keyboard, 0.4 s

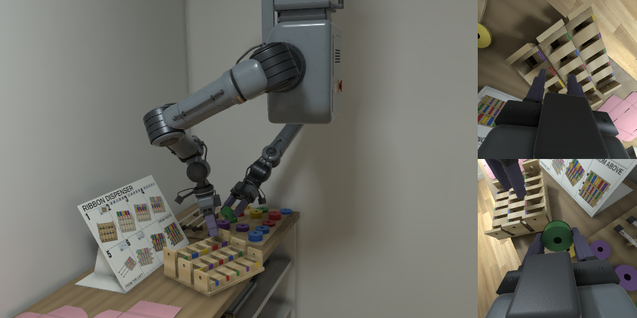R -47 546 1707, -58 60 -55, -68 1 73, 56. L -98 549 1518, 21 97 -8, 3 -9 -100, 44. Base. Camera 677, -1 20 98, 100 3 0

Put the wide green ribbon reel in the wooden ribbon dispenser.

R> a7 r3 s20 k2 j3 x10 L> d1 r7 w18 k3 q16 l4
